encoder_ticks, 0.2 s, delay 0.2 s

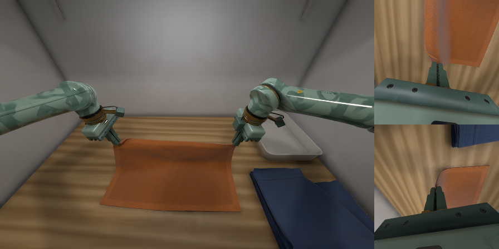R joints 106 45 -99 101 -112 87 -65, 532 -186 928, 10 16 -98, -99 -9 -11, 3. L joints 98 55 -89 98 119 -95 -28, 541 277 922, 10 -14 -99, -98 15 -12, 3. Torso joints 267. Base. Head 0 40. Camera 181 0 1311, 76 0 -65, 0 -100 0
3251,2559,921,3202,769,3037,1306,3,3158,2671,1036,3159,3397,968,1732,3,267,0,0,2048,2048,2505

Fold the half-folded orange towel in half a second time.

3261,2591,910,3306,742,3041,1319,6,3149,2724,1040,3251,3384,966,1712,0,267,0,0,2048,2046,2505
